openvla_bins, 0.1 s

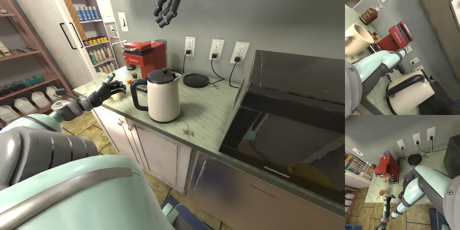R -69 -250 265, -76 26 60, 56 -23 80, 96, tips 15 -12 123, 21 106 124, 4 106 125, -13 107 122. L -213 -104 514, 100 -3 -4, -1 68 -73, 0, tips 65 -96 79, 23 -81 105, 4 -84 111, -13 -80 107. Camera 417, -1 -73 -68

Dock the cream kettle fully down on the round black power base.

128 128 128 128 128 128 255 128 128 128 128 128 128 128 128 128 128 128 128 131 128 128 128 128 128 0 128 128 128 128 128 128 128 128 128 128 128 128
